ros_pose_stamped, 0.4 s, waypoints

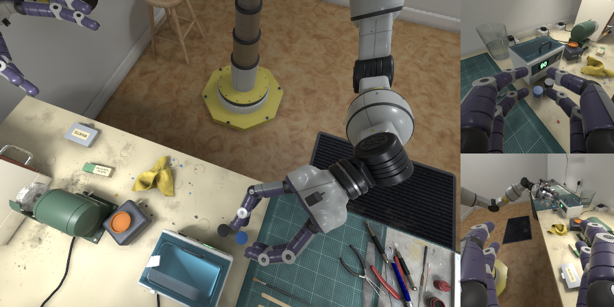R 715 -324 275, 18 93 -33, 97 -22 -8, 202, tips 29 -117 235, 29 116 235, -29 116 235, -29 -116 235. L 986 256 101, 63 -65 -42, -71 -70 0, 43, tips 29 34 235, 29 -34 234, -29 -34 234, -29 34 234. Camera 1024 222 682, -36 -12 -92, -29 96 -1
right_pose: {position: {x: 0.7149, y: -0.3236, z: 0.2751}, orientation: {x: -0.652, y: -0.492, z: -0.430, w: 0.385}}
right_gripper: {position: 0.2017}
right_thumb: {thumb_x: 0.0295, thumb_y: -0.1166, thumb_z: 0.2347}
right_index: {index_x: 0.0295, index_y: 0.1164, index_z: 0.2347}
right_middle: {middle_x: -0.0295, middle_y: 0.1164, middle_z: 0.2347}
right_ring: {ring_x: -0.0295, ring_y: -0.1164, ring_z: 0.2347}
left_pose: {position: {x: 0.9864, y: 0.2560, z: 0.1010}, orientation: {x: 0.778, y: -0.326, z: 0.494, w: 0.209}}
left_gripper: {position: 0.0425}
left_thumb: {thumb_x: 0.0295, thumb_y: 0.0341, thumb_z: 0.2347}
left_index: {index_x: 0.0295, index_y: -0.0340, index_z: 0.2344}
left_middle: {middle_x: -0.0295, middle_y: -0.0340, middle_z: 0.2344}
left_ring: {ring_x: -0.0295, ring_y: 0.0339, ring_z: 0.2343}

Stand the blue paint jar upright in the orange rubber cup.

right_pose: {position: {x: 0.7148, y: -0.3236, z: 0.2753}, orientation: {x: -0.652, y: -0.492, z: -0.431, w: 0.385}}
left_pose: {position: {x: 0.9994, y: 0.2391, z: 0.0644}, orientation: {x: 0.779, y: -0.325, z: 0.495, w: 0.208}}
left_gripper: {position: 0.0426}
left_thumb: {thumb_x: 0.0295, thumb_y: 0.0346, thumb_z: 0.2350}
left_index: {index_x: 0.0295, index_y: -0.0344, index_z: 0.2345}
left_middle: {middle_x: -0.0295, middle_y: -0.0344, middle_z: 0.2345}
left_ring: {ring_x: -0.0295, ring_y: 0.0340, ring_z: 0.2345}
